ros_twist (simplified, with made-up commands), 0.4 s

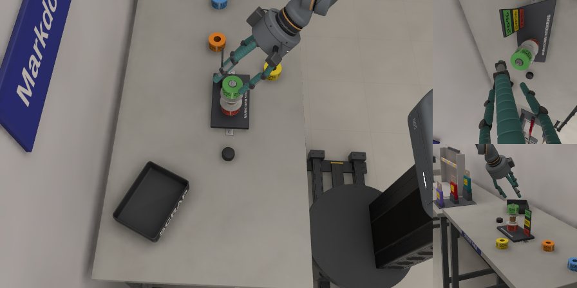R 561 -187 1020, 59 20 -78, -62 -51 -60, 79. Camera 580 433 1902, 1 -44 -90, -100 -5 2

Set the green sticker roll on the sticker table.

twist: {linear: {x: 0.001, y: -0.040, z: -0.022}, angular: {x: 0.46, y: -0.09, z: -0.45}}
gripper: {position: 0.079}
